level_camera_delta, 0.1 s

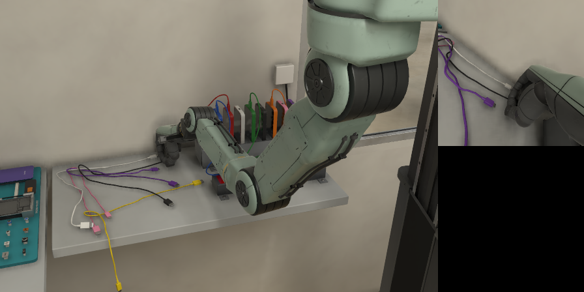R -172 763 1332, -20 97 11, -46 -19 87, 0, tips 23 48 128, 25 62 131, 8 53 86, -13 48 76. Camera 1612, 0 47 88, 100 1 0

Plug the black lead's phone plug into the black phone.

R500501500500500500500t505528479i507472476m500500496r500500498
